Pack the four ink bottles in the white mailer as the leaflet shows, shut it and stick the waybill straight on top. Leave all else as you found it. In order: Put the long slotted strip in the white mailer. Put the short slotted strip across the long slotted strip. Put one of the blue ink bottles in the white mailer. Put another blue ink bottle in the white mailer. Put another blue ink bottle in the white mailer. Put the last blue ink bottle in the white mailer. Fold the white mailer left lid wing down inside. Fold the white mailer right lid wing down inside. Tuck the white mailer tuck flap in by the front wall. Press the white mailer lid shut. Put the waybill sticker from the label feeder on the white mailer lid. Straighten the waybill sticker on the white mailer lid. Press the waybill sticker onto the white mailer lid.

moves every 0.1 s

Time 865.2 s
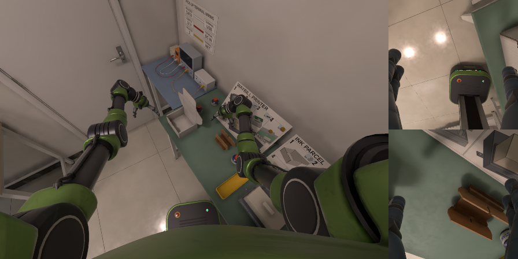C559 R545708388499600502595502469126t500425646i512574647m488574647e556646295 L420696395500600502600500509126t500575645i512426647m488426647e424616311

R500499499t500501500i500499500m500499500 L500498498t500499500i500501500m500501500
R501494497502500500500t500509500i500491500m500491500 L501495496502499500500t500491500i500509500m500509500
R503487494506500499500t500512500i500488500m500488500 L501490491506499501500t500488500i500512500m500512500
R505478489510499498500t500511500i500489500m500489500 L502485485510498502500t500489500i500511500m500511500
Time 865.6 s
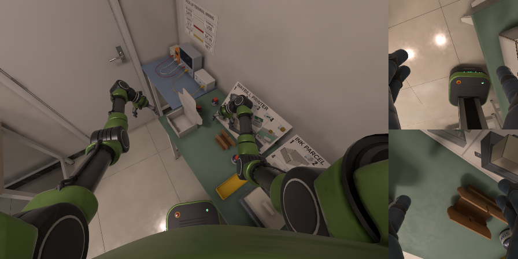C560 R545706387500600506595502469111t500435646i512563647m488563647e556647292 L421694393499600506600500510112t500565646i512436647m488436647e424621307

R506470485514499498500t500510499i500490499m500490499 L503478479513497503500t500489500i500511500m500511500
R507463482516499498500t500511500i500489500m500489500 L503472476516495504500t500489500i500511500m500511500
R509458481518499497500t500511500i500489500m500489500 L504469473518495504500t500489500i500511500m500511500
R510455480520499497500t500512500i500488500m500488500 L504468473520494504500t500489500i500511500m500511500
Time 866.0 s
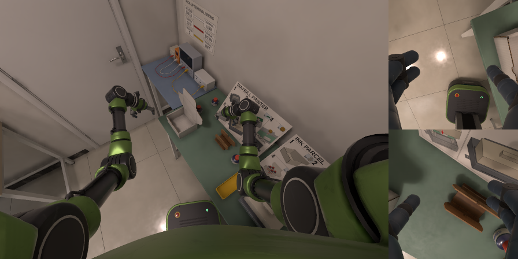C559 R548693383502597526596506471086t500448646i512551647m488551647e555653280 L422684387494597525599503515086t500552646i512449647m488449647e429639289

R511455480521499496500t500511500i500489500m500489500 L504468473520494504500t500489500i500511500m500511500
R510455480521499496500t500511500i500489500m500489500 L504468473520494504500t500489500i500511500m500511500
R511454481520499496500t500511500i500488500m500488500 L504467473521494504500t500489500i500511500m500511500
R512453481520499496500t500512500i500488500m500488500 L504467473521494504500t500489500i500512500m500512500
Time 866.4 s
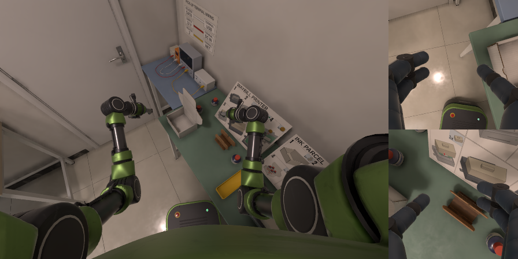C559 R552676377506587550596508474058t500462646i512537647m488537647e554656264 L423673378486587547597503523060t500539646i512462647m488462647e434650271

R512453481521499496500t500506499i500495499m500495499 L504467474520493504500t500488500i500512500m500512500
R513453481521499496500t500502500i500498500m500498500 L504468475520492504500t500488500i500512500m500512500
R514453481521499495500t500505499i500496499m500496499 L504468476520491504500t500487500i500513500m500513500
R516452483520499494500t500517496i500487498m500487498 L504468478519490504500t500493498i500505499m500505499
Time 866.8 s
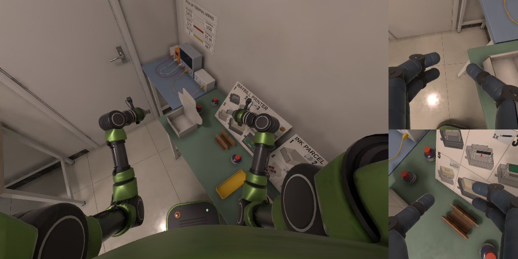C559 R557659371509571570597510478046t500469645i512531646m488531646e552657252 L424661370477572565594501533031t500524646i512476647m488476647e439655254

R518451485519498493500t500502500i500498500m500498500 L503469480518489504500t500497500i500502500m500502500
R521454489516498493500 L503472484516488505500t500495499i500504499m500504499
R523461495511497493500 L503476488512487505500t500483494i500514496m500514496
R523471500506497493500 L503481493508488505500t500499500i500501500m500501500
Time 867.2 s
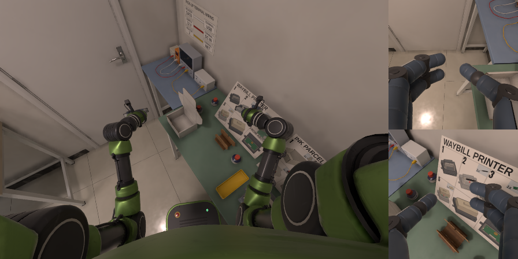C559 R564643368512556582598505483043t500469645i512530646m488530646e551657249 L425651366463559572588499547012t500513643i512484645m488484645e442657242

R521481505501497494500 L502486497505490504500t500491497i500508498m500508498
R515489506498498496500 L501492499503493503500t500507503i500496502m500496502
R508495503
R503498500499500499500
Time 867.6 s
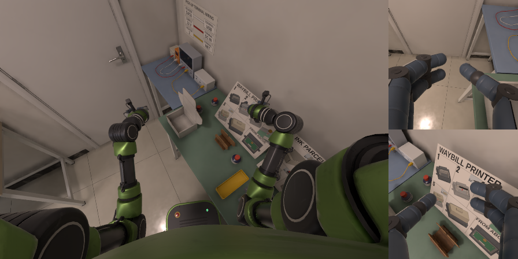C559 R569640370512556582599500485044t500469645i512530646m488530646e553657255 L425648365455555570584500554019t500518645i512482646m488482646e442657239

L499498498
hold
hold
hold
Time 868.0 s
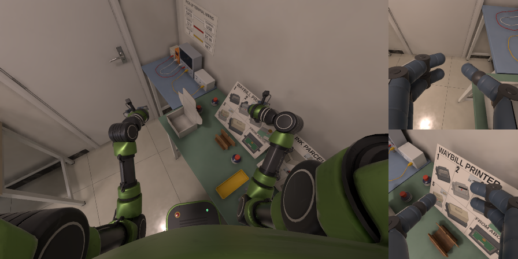C559 R569640370513556582599500485044t500469645i512530646m488530646e553657255 L425648365455555571584500554021t500520645i512481647m488481647e443657240

hold
L500500499 B499499495
B495496484
B491492469
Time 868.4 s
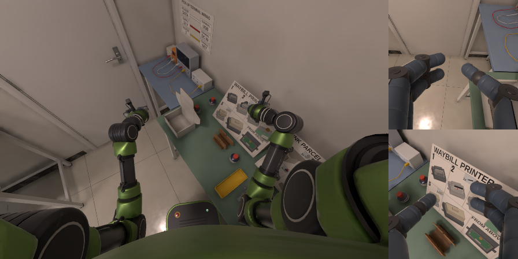C560 R569640369513556582599500485044t500469645i512530646m488530646e554657255 L425649365455555570584500554021t500520645i512481647m488481647e443657238

B487489456
B484487445
B481485436
B479483429
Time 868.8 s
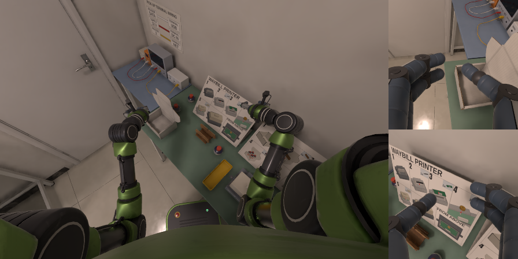C559 R569640369513556582599500485044t500469645i512530646m488530646e551657257 L425648365455555571584500554021t500520645i512481647m488481647e441657238

B478482425
B478482424
B478483425
B479483428
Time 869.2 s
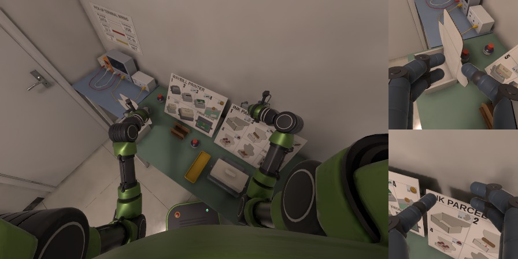C559 R569640370512556582599500485044t500469645i512530646m488530646e551657257 L425648365455555570584500554021t500520645i512481647m488481647e441657239

B481485435
B483487444
B487489455
R497499499 B491492468
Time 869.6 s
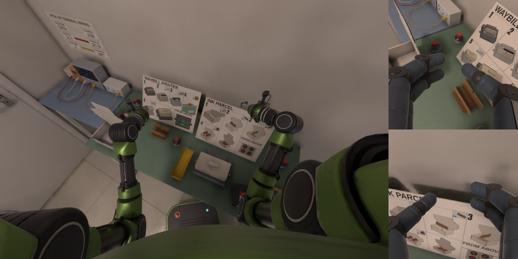C559 R569640370512556582599500485044t500469645i512530646m488530646e551657257 L424648365455555571584500554021t500520645i512481647m488481647e441657240

B495496482
hold
hold
hold
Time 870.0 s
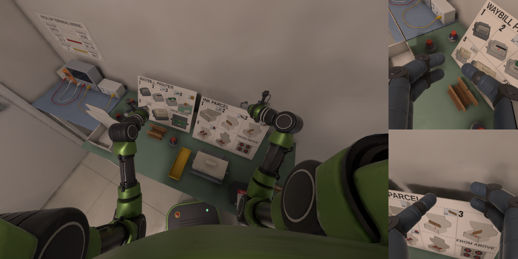C559 R569640370512556582599500485044t500469645i512530646m488530646e553657255 L425648365455555570584500554021t500520645i512481647m488481647e443657240

hold
hold
hold
hold
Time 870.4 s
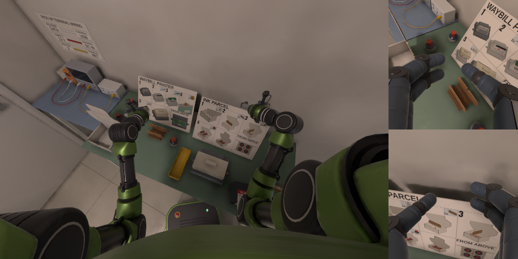C559 R569640370513556582599500485044t500469645i512530646m488530646e553657255 L425648365455555571584500554021t500520645i512481647m488481647e442657240

hold
hold
L502509502501497498500
L506518505502494495500
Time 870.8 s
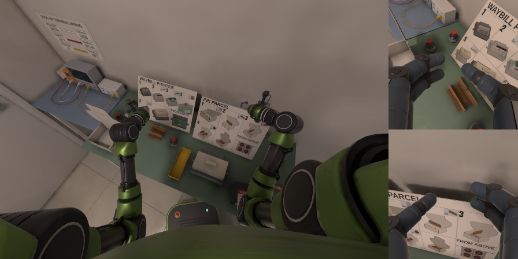C559 R569640370513556582599500485044t500469645i512530646m488530646e553657255 L425650366454555570583499555021t500520645i512481647m488481647e443657239

L510531509503491492500
L512537512503489490500
L514545515502487488500
L514549517500487486500
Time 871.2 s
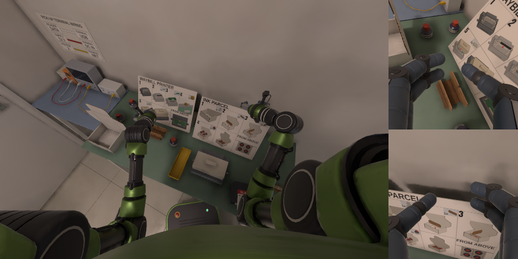C559 R569640370513556582599500485044t500469645i512530646m488530646e553657255 L429664371452559565574487566021t500520645i512481647m488481647e443657239

L515549517497487485500
L514547516494488485500
L513543515491489486500
L512540514488489487500
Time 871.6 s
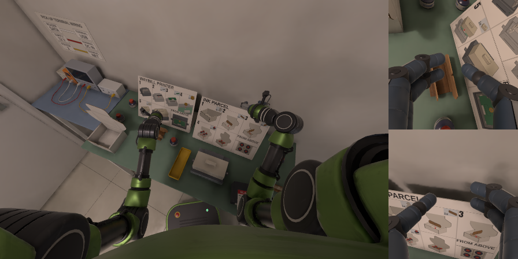C559 R569640370513556582599500485044t500469645i512530646m488530646e553657255 L434681376455572552560481578021t500520645i512481647m488481647e443656246

L511536513486490488500
L510533512485491488500
L509531512484492489500
L508530511484492490500
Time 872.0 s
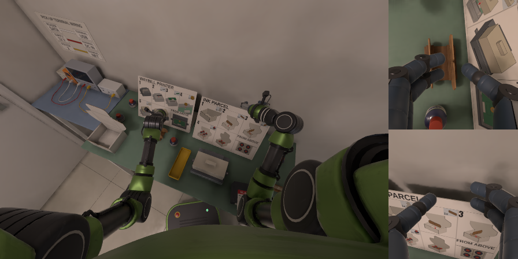C559 R569640370513556582599500485044t500469645i512530646m488530646e553657255 L438694381461586533548489587021t500520645i512481647m488481647e444654259

L508528511483491490500
L508527510484491491500
L507523510485492492500
L506520508486494493500
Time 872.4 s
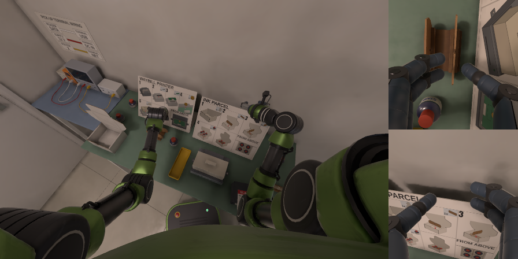C559 R569640370513556582599500485044t500469645i512530646m488530646e553657255 L441704384468594511538502592021t500520645i512481647m488481647e445649273

L504515506489495494500
L503511504492497496500
L501506501496498498500
hold
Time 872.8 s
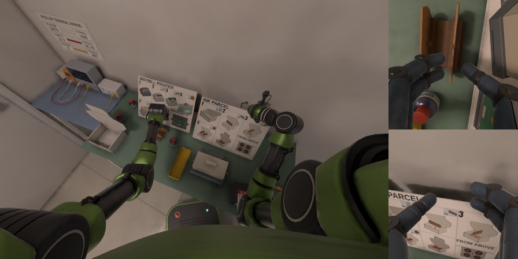C559 R569640369513556582599500485044t500469645i512530646m488530646e553657255 L442708385472596501535509593021t500520645i512481647m488481647e446645282

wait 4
L500499498
hold
hold
hold
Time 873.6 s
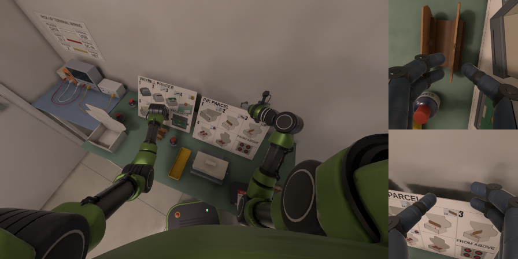C559 R569640370513556582599500485044t500469645i512530646m488530646e553657255 L442708385472596501535509593021t500520645i512481647m488481647e446645282

L498509498
L497518497500499500500
L497526496
L498526497
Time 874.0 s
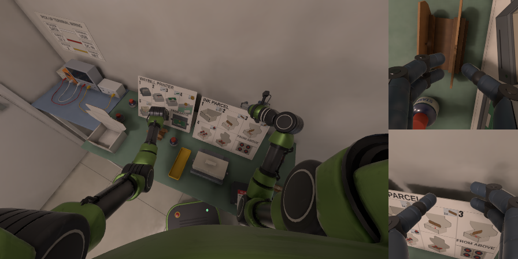C559 R569640370513556582599500485044t500469645i512530646m488530646e553657255 L441714384472596500534509594021t500520645i512481647m488481647e445645282

L499523498
L500517499
L500509499
hold
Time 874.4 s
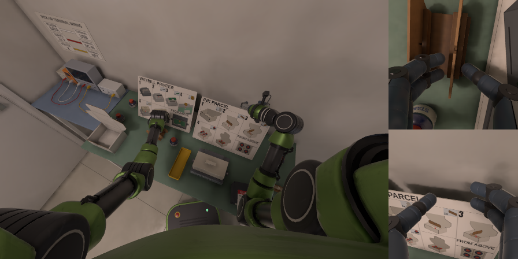C559 R569640370513556582599500485044t500469645i512530646m488530646e553657255 L441720384472596500534509594021t500520645i512481647m488481647e446644283

hold
Lt500496500i500504500m500504500
Lt500495500i500505500m500505500
Li500505500m500505500
Lt500495500i500505500m500505500
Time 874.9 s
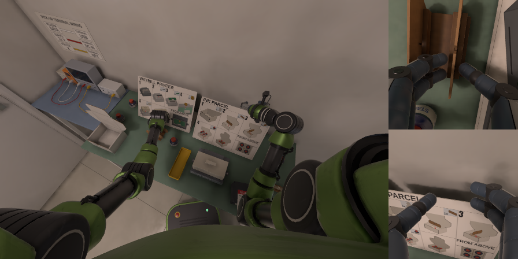C559 R569640370513556582599500485044t500469645i512530646m488530646e553657255 L441720384472596501534509594013t500515645i512485647m488485647e446644283

Lt500495500i500505500m500505500
Lt500495500i500505500m500505500
Lt500495500i500505500m500505500
Lt500495500i500505500m500505500
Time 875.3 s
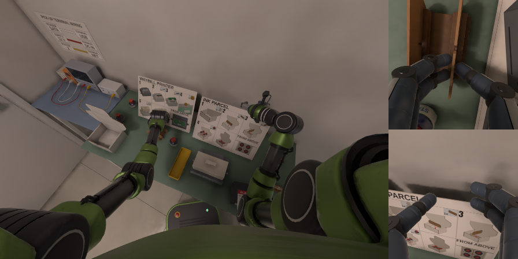C559 R569640370513556582599500485044t500469645i512530646m488530646e553657255 L441720384472596501534509594002t500510645i512491647m488491647e446644283

Lt500495500i500505500m500505500
Lt500495498i500504498m500504498
Lt500489494i500508495m500509495
Lt500485491i500512493m500512493
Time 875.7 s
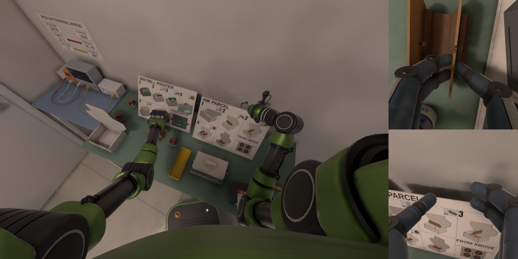C559 R569640370513556582599500485044t500469645i512530646m488530646e553657255 L441720384472596501534509594000t500508646i512492647m488492647e445644283

hold
Lt500486493i500513495m500512495
L500498499
L500490499
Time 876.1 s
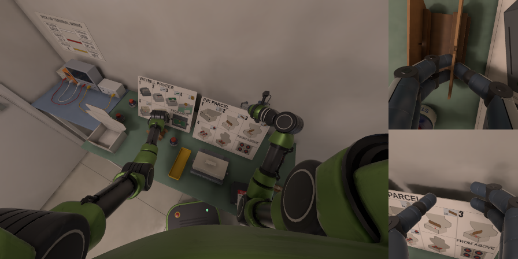C559 R569640370513556582599500485044t500469645i512530646m488530646e553657255 L441720384472596501534509594000t500507645i512493646m488493646e446644283

L500480498
L499469498
L498462496
L492458485
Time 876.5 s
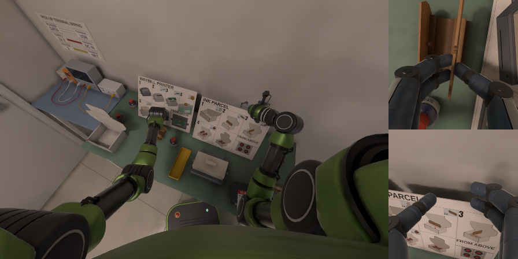C559 R569640369513556582599500485044t500469645i512530646m488530646e553657255 L441711384472596501534509594000t500507645i512493646m488493646e445646281

L485460470
L477468454
L471475445
L468481441
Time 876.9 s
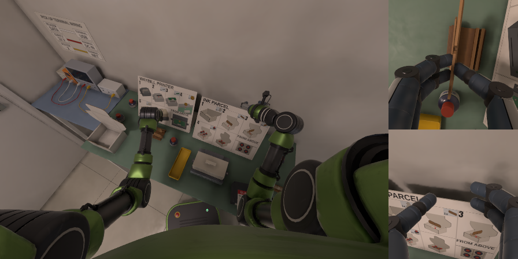C559 R569640369512556582599500485044t500469645i512530646m488530646e553657255 L435699371473596501534508594000t500507645i512493646m488493646e443652267

L466483441
L463485443
L460485445
L455487449
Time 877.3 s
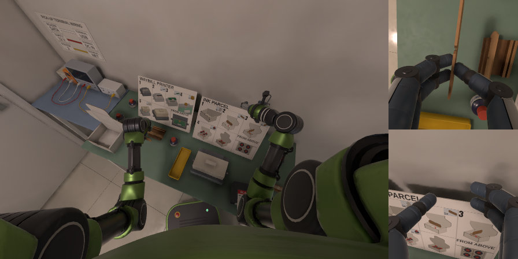C559 R569640370513556582599500485044t500469645i512530646m488530646e553657255 L422693351473596502534508594000t500507645i512493646m488493646e441656250

L450488455
L443491467
L438495480
L435500497
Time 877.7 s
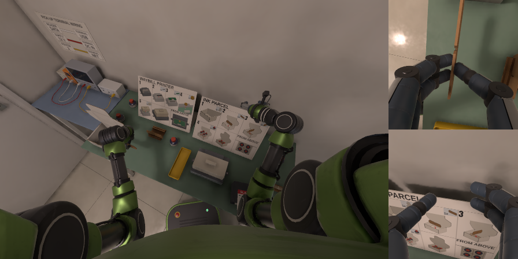C559 R569640370512556582599500485044t500469645i512530646m488530646e553657256 L403690339473596501534508594000t500507645i512493646m488493646e441657243

L436504512
L439508525
L442510533
L446511538
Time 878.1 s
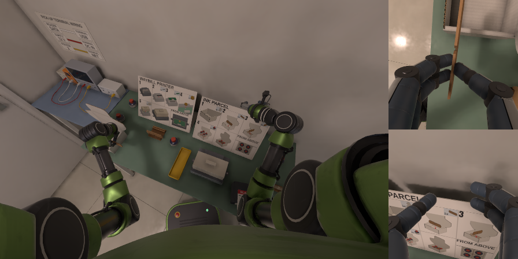C559 R569640370513556582599500485044t500469645i512530646m488530646e553657255 L381692345473596500534509594000t500507645i512493646m488493646e432654255

L450511539
L456510537
L464509533
L473507526
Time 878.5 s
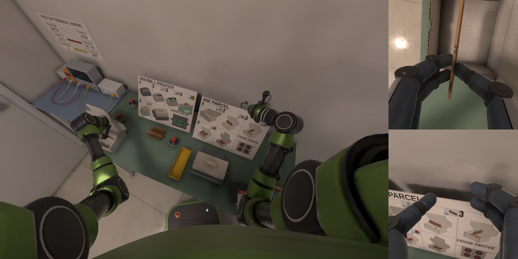C559 R569640370513556582599500485044t500469645i512530646m488530646e553657255 L364696359473596500534509594000t500507645i512493646m488493646e421648270

L481505519
L490502510
L496500504
hold
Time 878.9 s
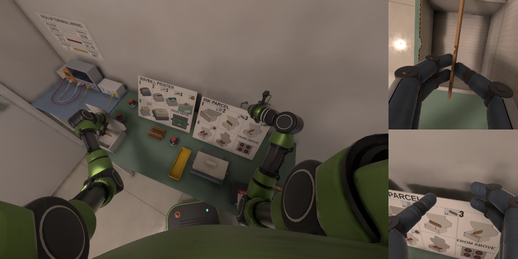C559 R569640369513556582599500485044t500469645i512530646m488530646e553657255 L359698364473596500534509594000t500507645i512493646m488493646e417645275

hold
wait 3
L502499499
L502499499
hold
